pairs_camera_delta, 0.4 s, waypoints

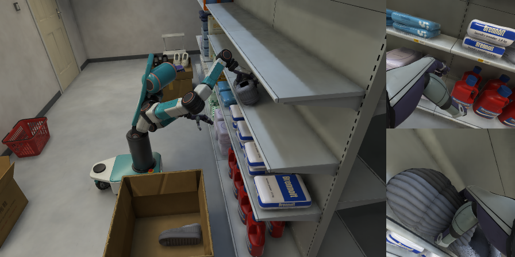R 312 -237 1432, 20 94 27, 98 -19 -7, 89, tips 16 -10 122, 20 95 121, 4 92 123, -13 92 119, -28 103 97. L 98 -22 1845, 52 83 -21, -82 41 -41, 93, tips 15 10 122, 21 -103 119, 4 -105 123, -13 -106 119, -28 -102 98. Camera 1559, -6 -83 -56

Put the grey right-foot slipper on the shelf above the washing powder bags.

R: position x=+0 y=-1 z=+2 rotation rx=-0.3 ry=+0.1 rz=-0.3 grip=-14 thumb thumb_x=-1 thumb_y=+22 thumb_z=+3 index index_x=+0 index_y=-11 index_z=+2 middle middle_x=+0 middle_y=-6 middle_z=+0 ring ring_x=+0 ring_y=-3 ring_z=+0 little little_x=+0 little_y=+0 little_z=+0 | L: position x=+0 y=+0 z=+1 rotation rx=-0.1 ry=+0.3 rz=-0.5
